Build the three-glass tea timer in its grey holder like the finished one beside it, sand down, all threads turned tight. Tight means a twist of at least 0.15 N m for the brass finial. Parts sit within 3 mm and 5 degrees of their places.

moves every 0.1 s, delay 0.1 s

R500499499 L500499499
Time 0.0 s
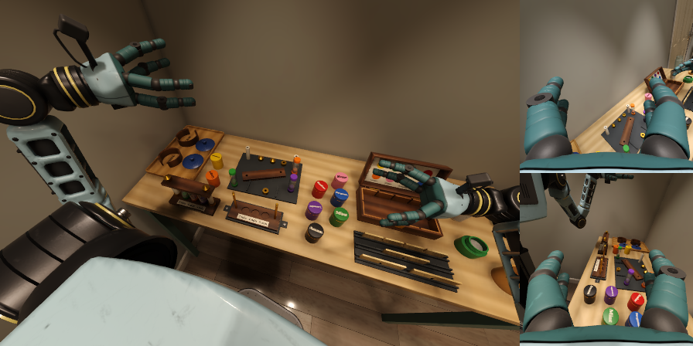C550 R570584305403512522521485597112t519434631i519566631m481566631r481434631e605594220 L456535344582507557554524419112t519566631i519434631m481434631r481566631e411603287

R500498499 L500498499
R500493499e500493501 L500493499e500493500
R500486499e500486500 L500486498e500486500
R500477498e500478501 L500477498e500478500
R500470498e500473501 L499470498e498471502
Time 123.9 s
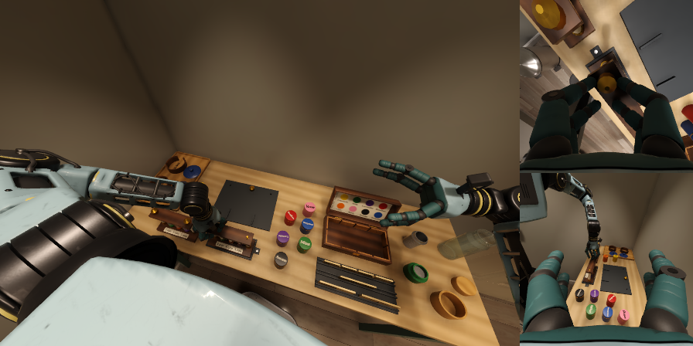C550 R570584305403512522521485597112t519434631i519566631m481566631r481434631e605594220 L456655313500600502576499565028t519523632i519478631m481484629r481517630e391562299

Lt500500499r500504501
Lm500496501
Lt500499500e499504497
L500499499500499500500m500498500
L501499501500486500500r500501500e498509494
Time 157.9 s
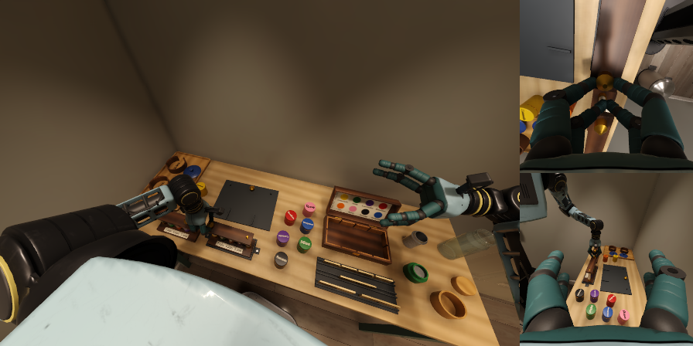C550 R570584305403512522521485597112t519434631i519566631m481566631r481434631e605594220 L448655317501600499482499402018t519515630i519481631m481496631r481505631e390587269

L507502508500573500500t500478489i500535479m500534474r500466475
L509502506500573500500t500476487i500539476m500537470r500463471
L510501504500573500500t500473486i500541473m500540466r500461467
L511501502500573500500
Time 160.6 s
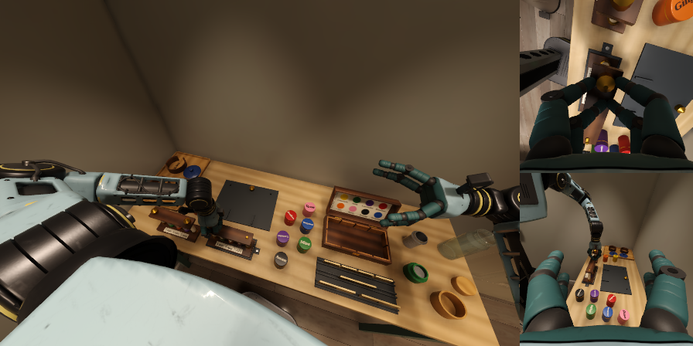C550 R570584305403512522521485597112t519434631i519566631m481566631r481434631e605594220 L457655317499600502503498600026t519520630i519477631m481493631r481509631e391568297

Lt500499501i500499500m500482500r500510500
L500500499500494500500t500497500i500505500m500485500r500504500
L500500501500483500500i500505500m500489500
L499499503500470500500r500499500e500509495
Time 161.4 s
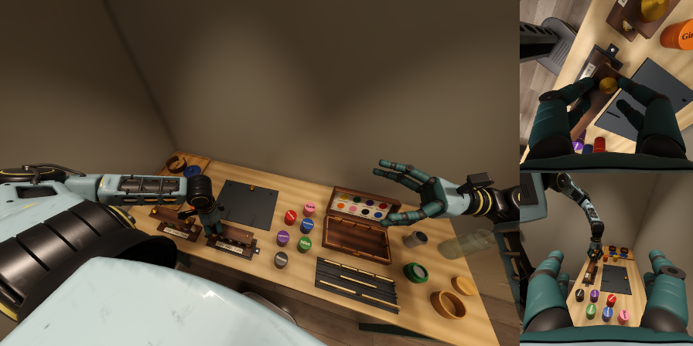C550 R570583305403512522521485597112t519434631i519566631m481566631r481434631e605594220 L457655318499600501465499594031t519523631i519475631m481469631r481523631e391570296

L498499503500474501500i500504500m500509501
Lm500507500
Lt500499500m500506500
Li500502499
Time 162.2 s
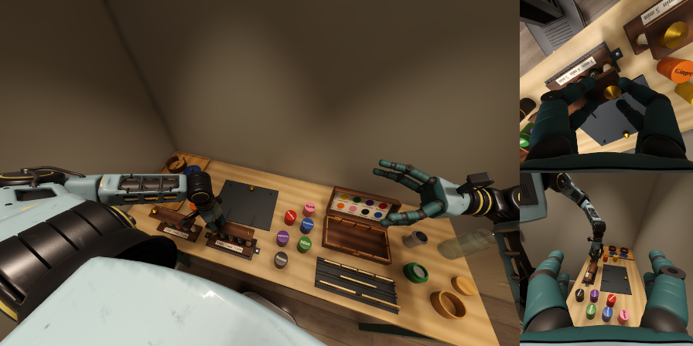C550 R570583305403512522521485597112t519434631i519566631m481566631r481434631e605594220 L456654320498600500434499575029t519523631i519478631m481480631r481523631e391571295

L499500499m500499500
L499500498m500498500
L499500496
L499500495m500497500
L499499494
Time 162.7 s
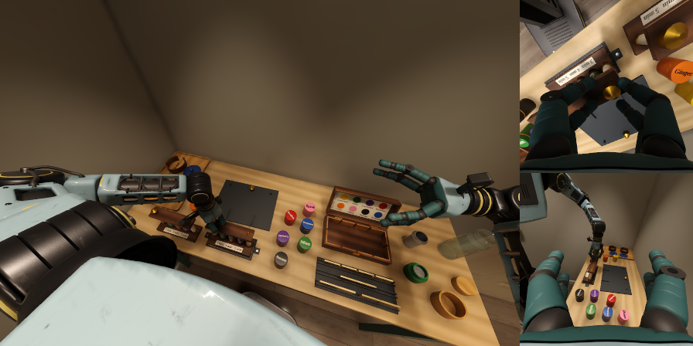C550 R570583305403512522521485597112t519434631i519566631m481566631r481434631e605594220 L456654319498600500434499575029t519522631i519477631m481480631r481523631e391571295

L498499493m500497501
L498499492m500499501
L498499492
L498499493
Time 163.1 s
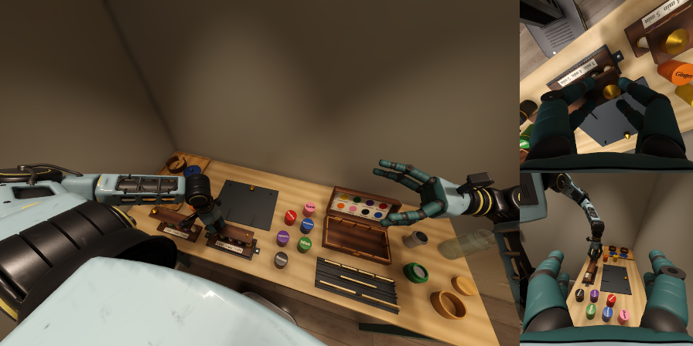C550 R570583305403512522521485597112t519434631i519566631m481566631r481434631e605594220 L456654318498600500434498575029t519523631i519478631m481477631r481523631e390569295

L498499494i500499500
L498499495
L499499496
hold
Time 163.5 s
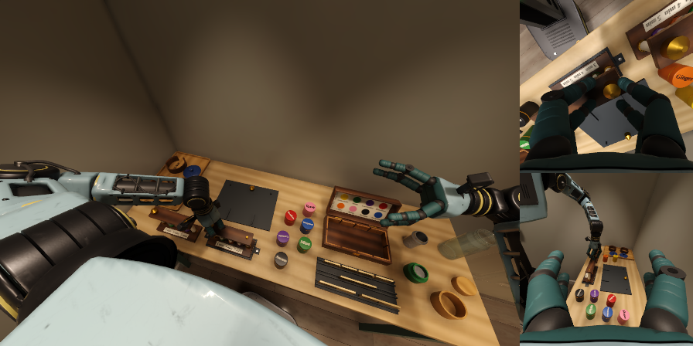C550 R570583305403512522521485597112t519434631i519566631m481566631r481434631e605594220 L455654316498600500434498575029t519523631i519478631m481477632r481523631e390567295

hold
hold
L498500501t500501500i500498500m500499500r500501500
L496501504
L497501506i500499500
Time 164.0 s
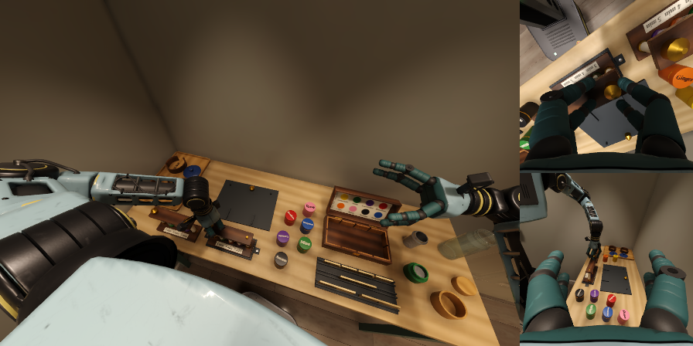C550 R570583305403512522521485597112t519434631i519566631m481566631r481434631e605594220 L455654316498600500434498575030t519523631i519477631m481477632r481523631e390566296

L499501507t500501500
L503500507
L505500506
L506499505
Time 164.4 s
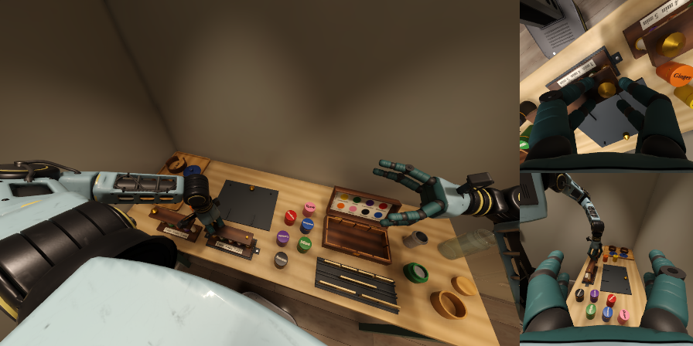C550 R570583305403512522521485597112t519434631i519566631m481566631r481434631e605594220 L455655318498600500434499575032t519524631i519476631m481476632r481524631e390567296

L505499504
hold
hold
hold
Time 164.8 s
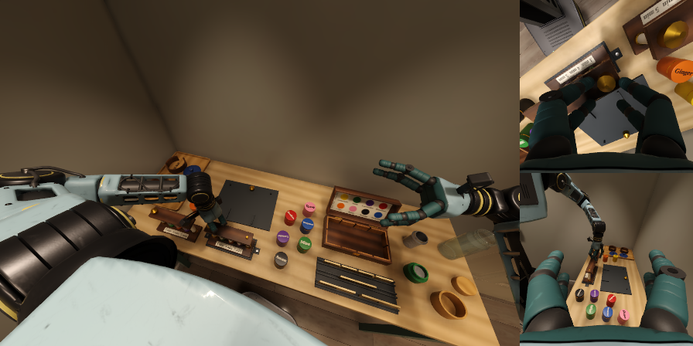C550 R570583305403512522521485597112t519434631i519566631m481566631r481434631e605594220 L456655320498600500434498575032t519524631i519476631m481476632r481524631e391571295

hold
Lt500495500i500505500m500506500r500494500
hold
Lt500495500i500505500m500506500
Lt500495500i500505500m500506500r500494500
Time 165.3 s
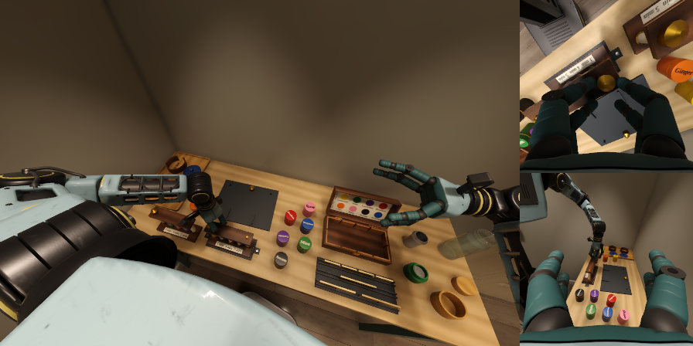C550 R570583305403512522521485597112t519434631i519566631m481566631r481434631e605594220 L456655320498600500434498575024t519520631i519480631m481480632r481519631e391571295

Lt500497500i500505500m500506500r500494500
Lt500500499i500501500m500506500
Lm500506500r500494500
Li500500499m500506499r500494499
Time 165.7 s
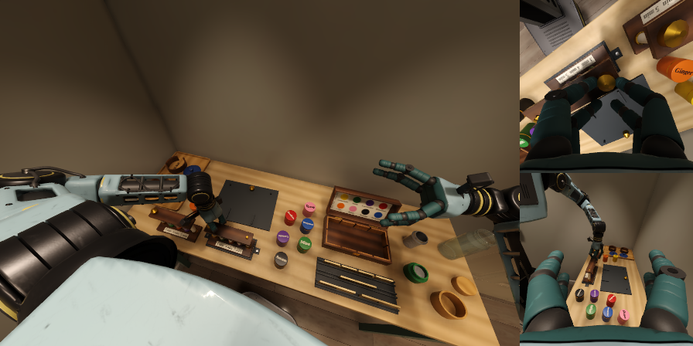C550 R570583305403512522521485597112t519434631i519566631m481566631r481434631e605594220 L456655320498600500434498575023t519519631i519481632m481487632r481514631e391571295

L500500499m500506499r500494500
Lt500501501m500506500r500495500
Lm500505500r500495500
Lt500496499i500508498m500507497r500493497
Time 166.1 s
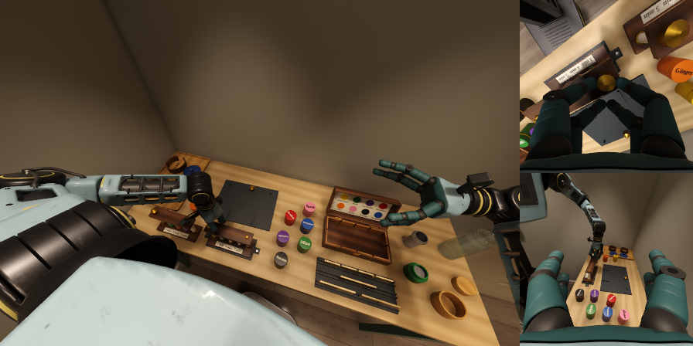C550 R570583305403512522521485597112t519434631i519566631m481566631r481434631e605594220 L456655320498600500434498575024t519520631i519480631m481493631r481508631e391571295

Lt500484493i500525489m500522486r500478486
Lt500474487i500538477m500534473r500466473
L500499499500502500500t500472485i500541473m500536469r500463469
L501500497500514500500i500541472m500536469
L502501495500525500500
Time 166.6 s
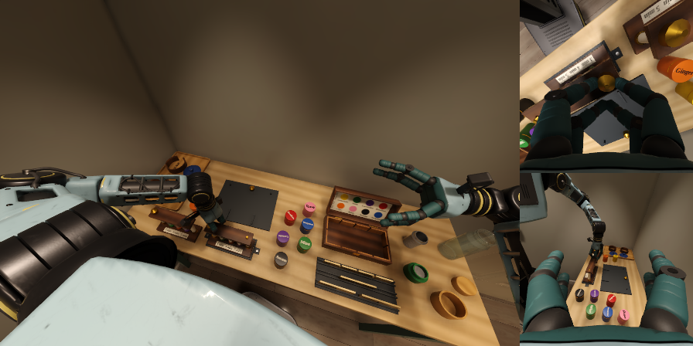C550 R570583305403512522521485597112t519434631i519566631m481566631r481434631e605594220 L457655320498600500434499576018t519517630i519483630m481496630r481505630e391572294

L502501495500524500500
L501501496500516500500t499474487m500536470
hold
hold
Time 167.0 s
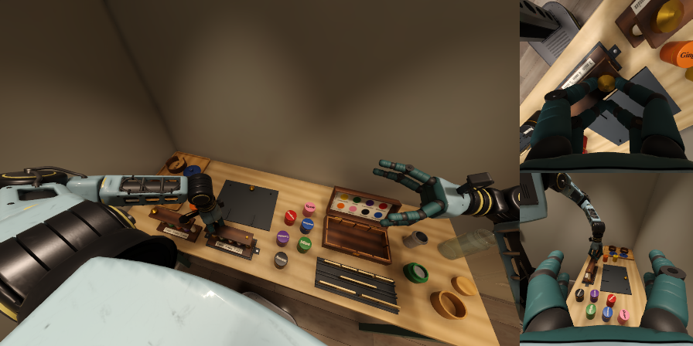C550 R570583305403512522521485597112t519434631i519566631m481566631r481434631e605594220 L457655319498600501452499588018t519517629i519483630m481496630r481505630e391571295

hold
hold
L501500496500514500500
L501500495500525500500
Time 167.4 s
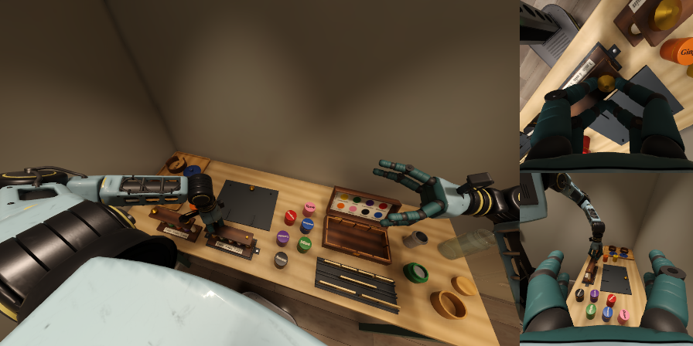C550 R570583305403512522521485597112t519434631i519566631m481566631r481434631e605594220 L457655319498600501454499589018t519517629i519483630m481496630r481505630e391571295

L501500495500525500500
hold
hold
hold
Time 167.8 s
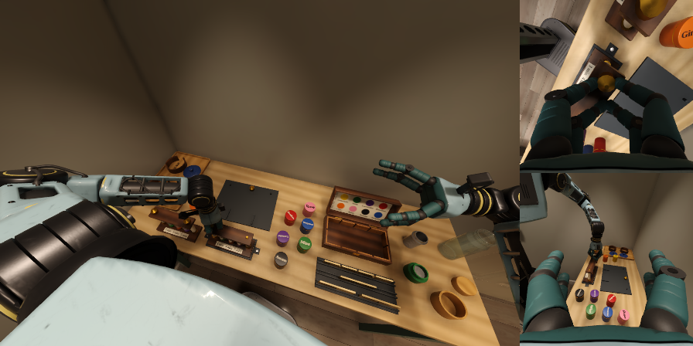C550 R570583305403512522521485597112t519434631i519566631m481566631r481434631e605594220 L457655318498600501474499597018t519517629i519483630m481496630r481505630e391571296

hold
hold
L500500496500512500500
L500500495500522500500
L500500495500522500500
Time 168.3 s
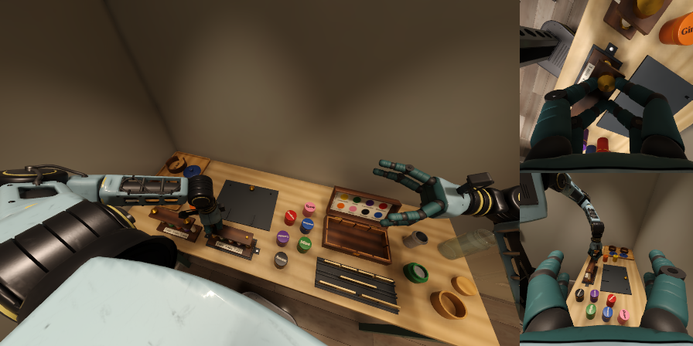C550 R570583305403512522521485597112t519434631i519566631m481566631r481434631e605594220 L457655318498600501477499597018t519517629i519483630m481496630r481505630e391571296

hold
hold
hold
hold
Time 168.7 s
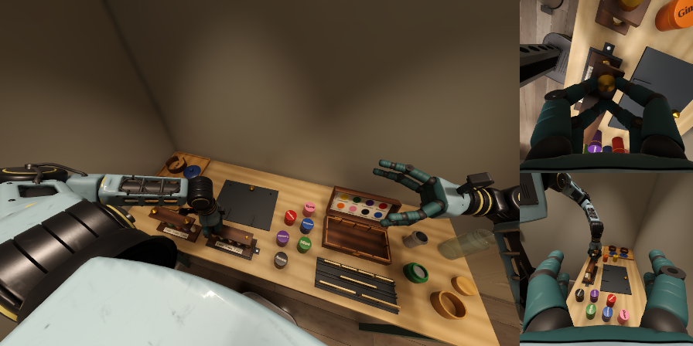C550 R570583305403512522521485597112t519434631i519566631m481566631r481434631e604594220 L458655317498600501495499600018t519517629i519483630m481496630r481505630e391570296

hold
L499500497500510499500
L499500495500518499500
L499500495500518500500
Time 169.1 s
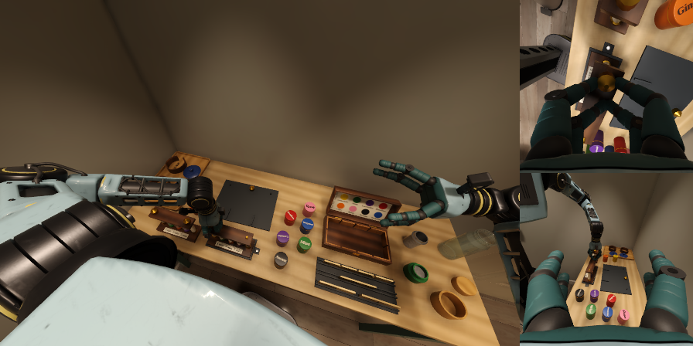C550 R570583305403512522521485597112t519434631i519566631m481566631r481434631e605594220 L458655317498600501499499600018t519517629i519483630m481496630r481505630e391570296

hold
hold
hold
hold
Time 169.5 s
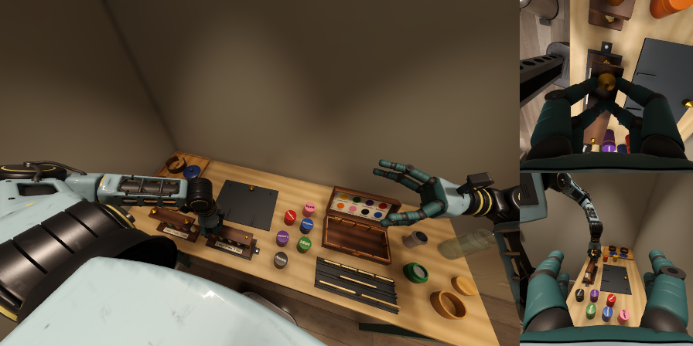C550 R570583305403512522521485597112t519434631i519566631m481566631r481434631e604594220 L458655316499600501512499599017t519517629i519484630m481496630r481505630e391569297

hold
Lt500487495i500523489m500521487r500479487
Lt501500500i500499500m500501500r500501500
Lt500502500i500498500m500498500r500502500
Lt500503500i500496500m500496500r500504500
Lt499508500i500491500m500485500r500513500
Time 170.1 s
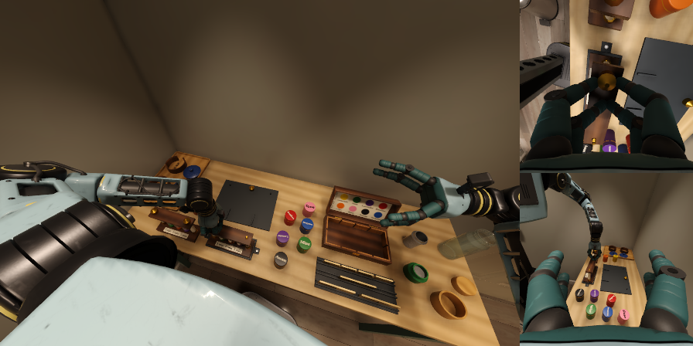C550 R570583305403512522521485597112t519434631i519566631m481566631r481434631e604594220 L458655316499600501513499599021t519519630i519482630m481495630r481508630e391569297

Lt499510500i500490500m500482500r500516500
Lt500509501i500493501m500480501r500517501
Lt500501501i500499501m500483501r500513501
L500498499t500496501m500486501r500505501
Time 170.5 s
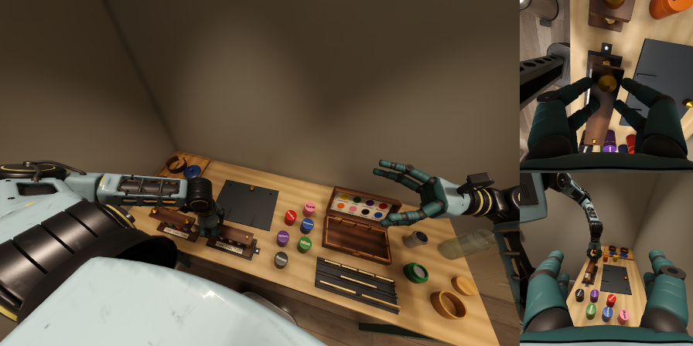C550 R570583305403512522521485597112t519434631i519566631m481566631r481434631e605594220 L458655316499600501513499599039t518529630i519473631m481481630r481521631e391568297

L500494499i500502500r500501500
L500488499m500492501
L500481499m500502501
L500476501500496500500m500506500
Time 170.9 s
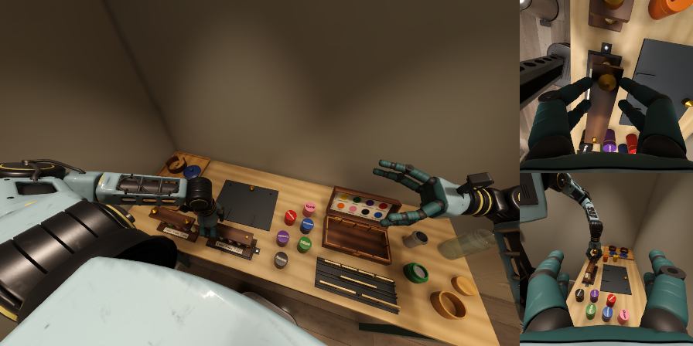C550 R570583305403512522521485597112t519434631i519566631m481566631r481434631e605594220 L458654316498600501513499599034t518525631i519475631m481468631r481526631e391567297

L501471503500489500500m500507500
L504471509500478500500
L507475517500466499500
L511483527500454499500
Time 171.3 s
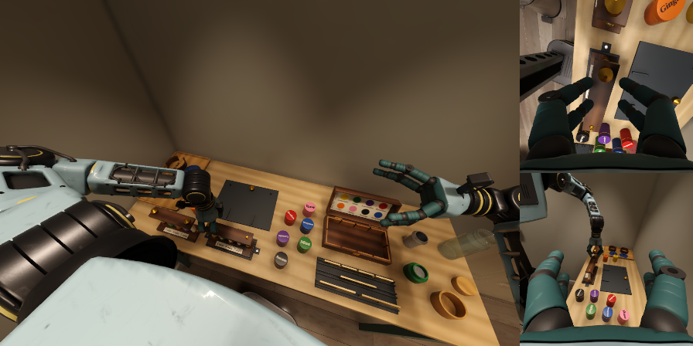C550 R570583305403512522521485597112t519434631i519566631m481566631r481434631e605594220 L458646317498600501504499600034t518525631i519475631m481473631r481526631e391560299

L514493536500445499500m500501500
L516504543500439500500
L519514548500437500500
L521521552500436500500
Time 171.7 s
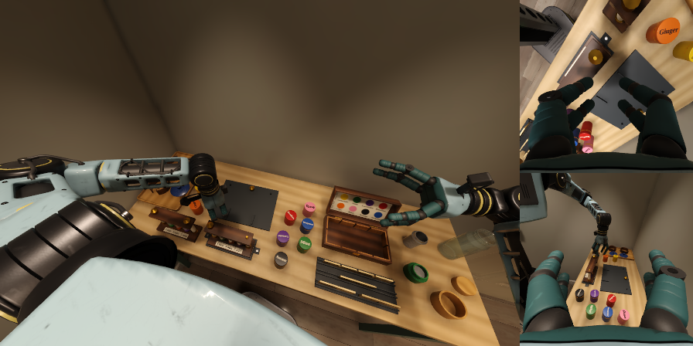C550 R570583305403512522521485597112t519434631i519566631m481566631r481434631e605594220 L462643327499600500453499588034t518525631i519475631m481474631r481526631e393571299

L523525553500435500500
L523528553501435500500e553553507
L523529552501435500500
L522529551501435500500
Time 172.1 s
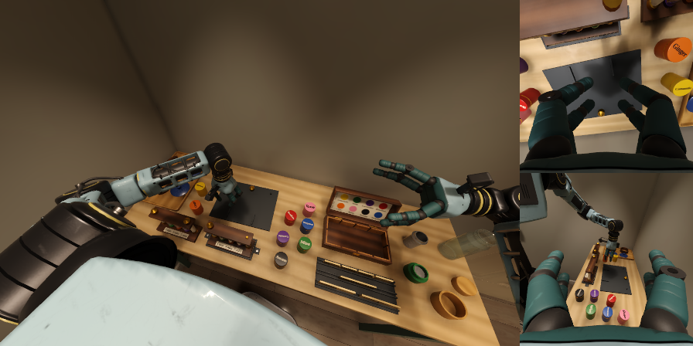C550 R570583305403512522521485597112t519434631i519566631m481566631r481434631e605594220 L468649343499600499407500538034t518525631i519475631m481475631r481526631e406590300

L522529549502435500500
L522529547502435500500
L522529545502435501500
L521528542502439501500
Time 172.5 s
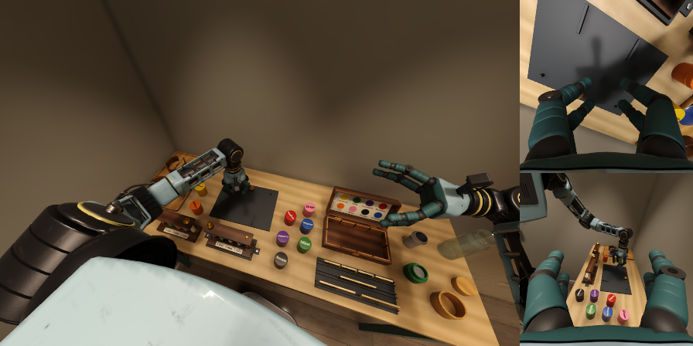C550 R570584305403512522521485597112t519434631i519566631m481566631r481434631e604594220 L475659359500600498405500470034t518525631i519475631m481475631r481526631e423601303

L520525537502444501500
L518521531502452501500
L515517524502461501500
L511512517502472500500
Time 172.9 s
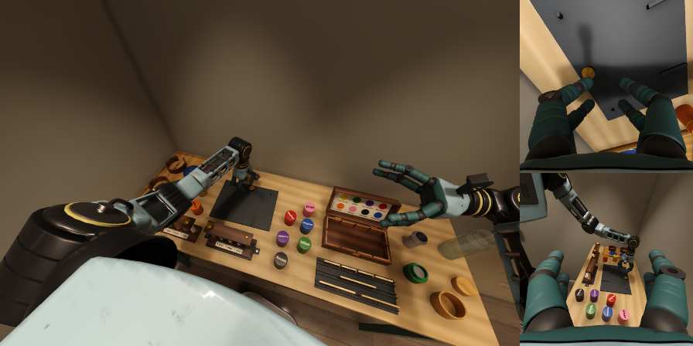C550 R569584305403512522521485597112t519434631i519566631m481566631r481434631e604594220 L481667371500600498440499420034t518525631i519475631m481475631r481526631e440602308

L506507510502483500500
hold
hold
hold
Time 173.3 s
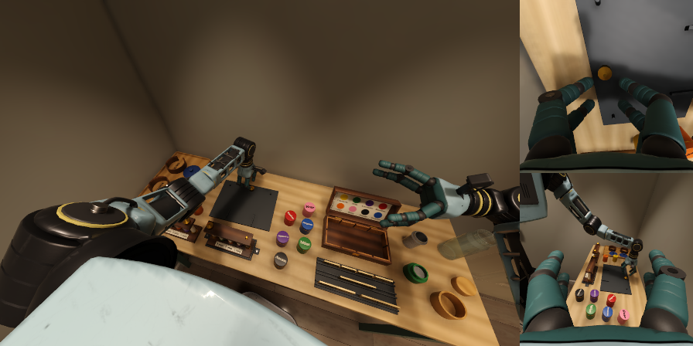C550 R569584305403512522521485597112t519434631i519566631m481566631r481434631e604594219 L484670376500600499461499408034t518525631i519475631m481475631r481526631e447601310

L499500499
hold
hold
L499507499
L499514499
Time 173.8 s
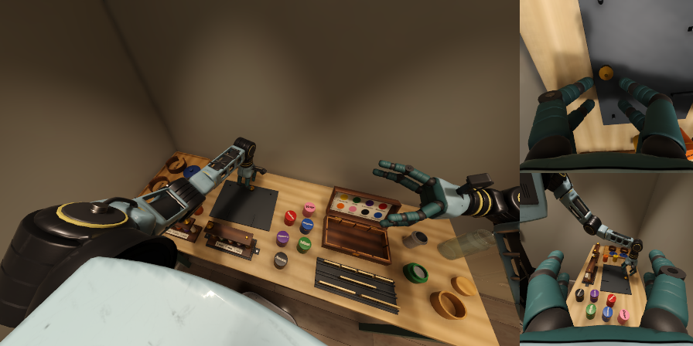C550 R569584305403512522521485597112t519434631i519566631m481566631r481434631e604594220 L484670376500600500462500407034t518525631i519475631m481475631r481526631e447601310

L499520499
L500522499
L500520499
L499517498
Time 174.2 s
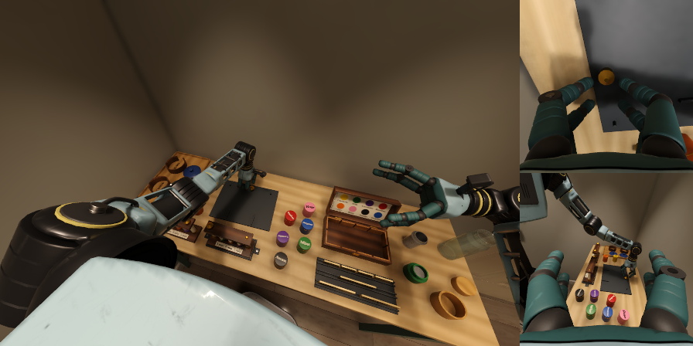C550 R569584305403512522521485597112t519434631i519566631m481566631r481434631e604594220 L484676376500600500462500407034t518525631i519475631m481475631r481526631e449600311

L499511498
hold
hold
hold
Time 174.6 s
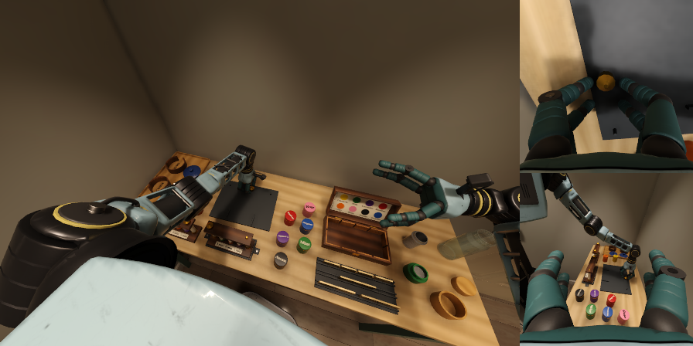C550 R569584305403512522521485597112t519434631i519566631m481566631r481434631e604594220 L484680376500600500462500408034t518525631i519475631m481475631r481526631e452600311

hold
Lt500495500i500505500m500505500r500495500
hold
Lt500495500i500505500m500505500
Lt500496500i500505500m500505500r500495500
Lt500499500i500501500m500501500r500499500
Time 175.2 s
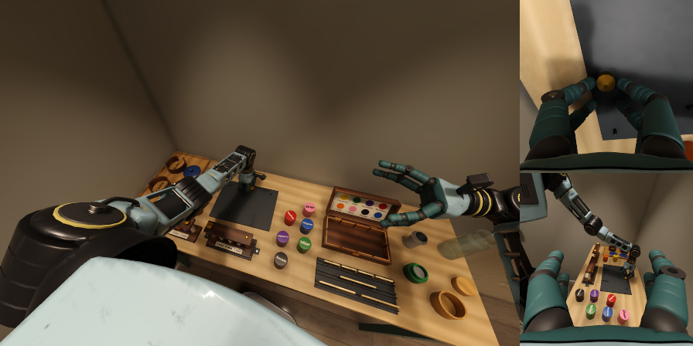C550 R569584305403512522521485597112t519434631i519566631m481566631r481434631e604594220 L484680376500600500462500408025t518520631i519479631m481479631r481521631e452600311

Lt500490496i500516494m500516494r500485494
Lt500481491i500529486m500528486r500472487
Li500529486
L500497499t500483493i500527487m500516492r500484492
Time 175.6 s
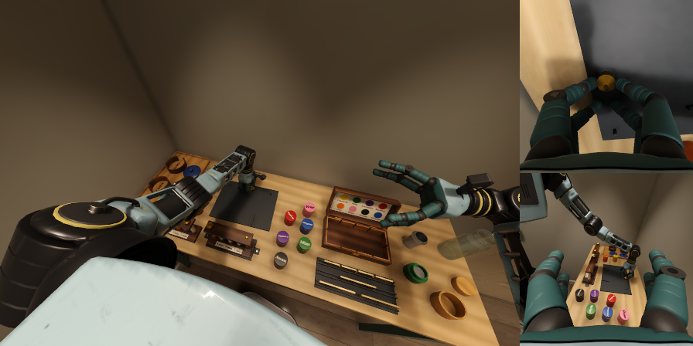C550 R569584305403512522521485597112t519434631i519566631m481566631r481434631e604594220 L484680376500600500462500407019t518517630i519482631m481491627r481509627e452600311

L500487499500499500500t500485495i500525489m500510496r500490496
L499475496500496500500t500487495i500523490m500508496r500492496
L498462486500487500500t500487496i500522491m500507497r500493497
L497454473500477500500t500488496i500521492m500506497r500494497
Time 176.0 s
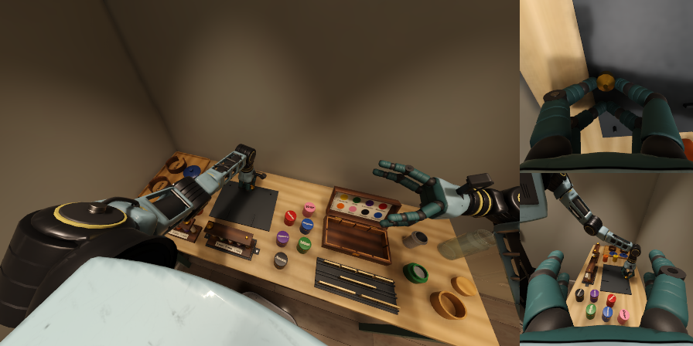C551 R569584305403512522521485597112t519434631i519566631m481566631r481434631e604594219 L484677376500600500463500407019t518517630i519482631m481495626r481506626e450600310

L497453457500467500500i500520492
L496457444499462500500t500490496i500518493m500504498r500496498
L496464435499461500500t500491497i500516494m500502499r500498499
L497469430499461500500t500492498i500515495m500501500r500499500
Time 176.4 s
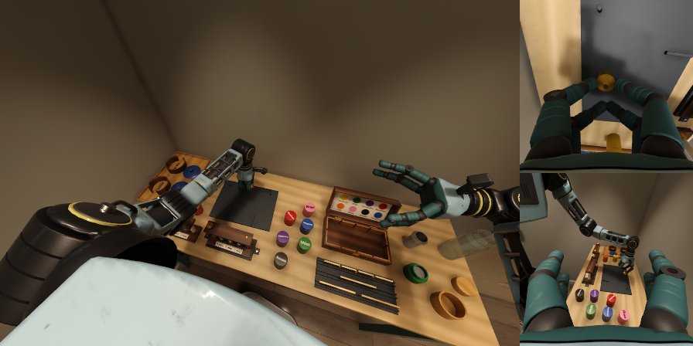C551 R569584305403512522520485597112t519434631i519566631m481566631r481434631e604594219 L484664366500600501490501400019t518517630i519482631m481494627r481506626e440607302

L498473427499462500500i500514495m500501500
L499475426499463500500m500501500r500499500
L499475426499464501500t500492498i500513496m500501500r500500501
L499475427499464501500t500493498i500511497m500499501r500502501
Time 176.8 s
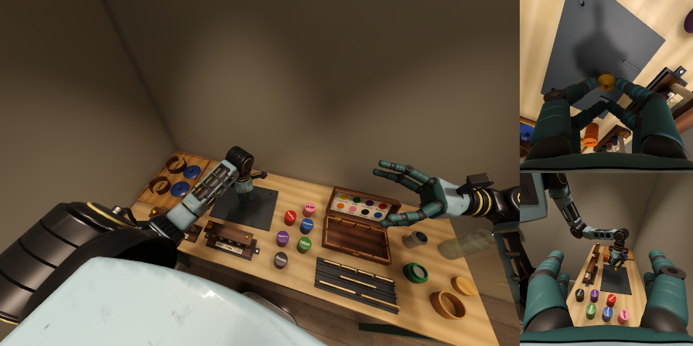C550 R570584305403512522520485597112t519434631i519566631m481566631r481434631e604594220 L483655345501600501530501404020t518517631i519482631m481493627r481507627e434614287

L500475427499463500500t500494498i500509497m500497501r500503501e497510450
L500476427499462500500t500496498i500508497m500496501r500504501e480501466
L501478427498461500500t500497499i500506498m500494501r500505501e466493481
L501483428498460500500m500495501r500505501e462488490
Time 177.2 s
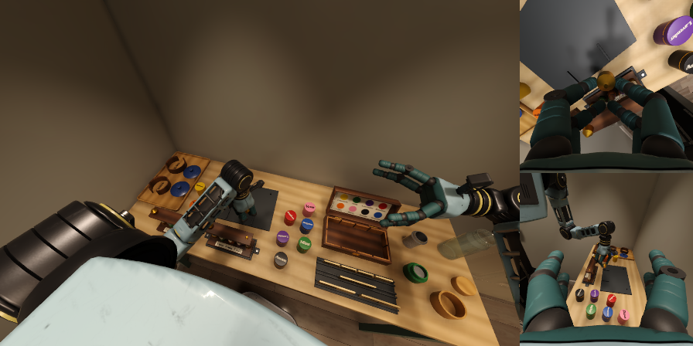C550 R570584305403512522520485597112t519434631i519566631m481566631r481434631e604594220 L483647323500600502563501423020t518518631i519481631m481491628r481510628e432617271

L502494436498460500500t500494498i500509497m500501500r500499500e472491484
L502505446498462500500t500490497i500514495m500507498r500493498e485495473
L503516461498468500500t500487495i500519492m500512495r500488495e495499469
L503521475499475500500t500488496e500500472
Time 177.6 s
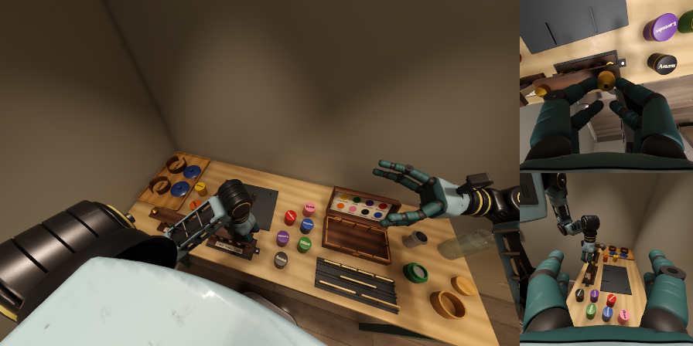C550 R570584305403512522520485597112t519434631i519566631m481566631r481434631e605594220 L484644304500600501589501455020t518518631i519481631m481490629r481511629e422614266

L502518487499484500500t500490497i500517494m500505498r500495498e501500482
Lt500492498i500515495m500501500r500499500e501500490
Li500513496m500499501r500501501
Lt500493498i500511497m500498501r500502501
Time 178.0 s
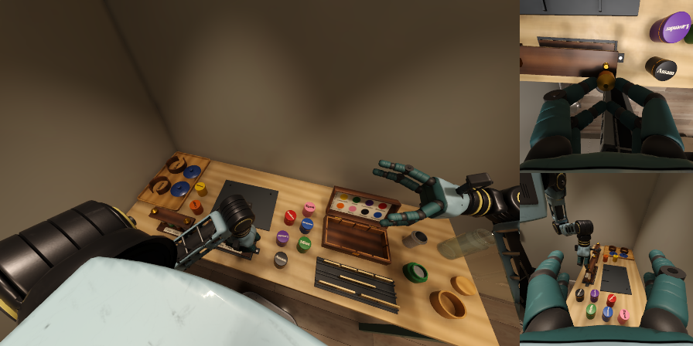C550 R570584305403512522521485597112t519434631i519566631m481566631r481434631e604594221 L485650298499600500597500475019t518517631i519482631m481494627r481507627e422614260

L499500499t500494498i500509497m500497501r500504501
Lt500496499i500507498m500495502r500505502
Lt500497499i500506498m500494502r500506502
L500500501i500505499
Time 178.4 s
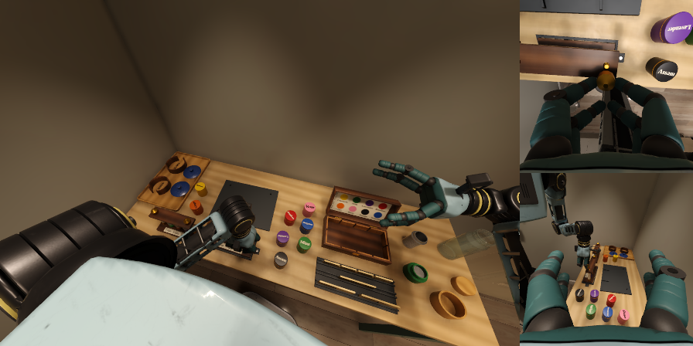C550 R570584305403512522521485597112t519434631i519566631m481566631r481434631e604594220 L485650298500600500597500476020t518517631i519481631m481491628r481510628e422614259

L501501503
L501502506t500495499i500508498m500501500r500499500
L502503508t500494499i500511497m500503499r500497499
L501504508t500494498i500512496m500504498r500496498
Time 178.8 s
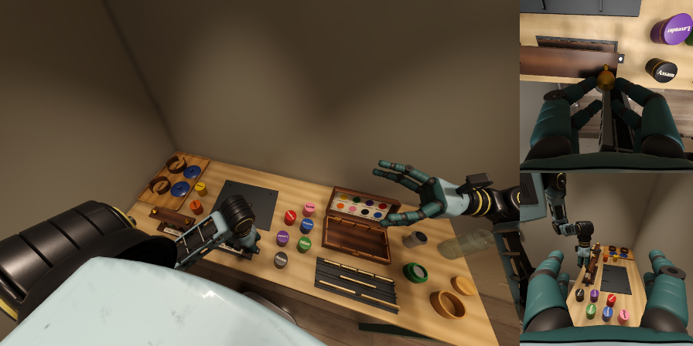C550 R570584305403512522521485597112t519434631i519566631m481566631r481434631e604594220 L485651299500600500597500476021t518518631i519481631m481487630r481514630e422614260

L501505506i500510497m500502499r500498499
L500505504t500496498i500508497m500499500r500501500
L500506502t500497499i500506498m500497501r500503501
L500505500
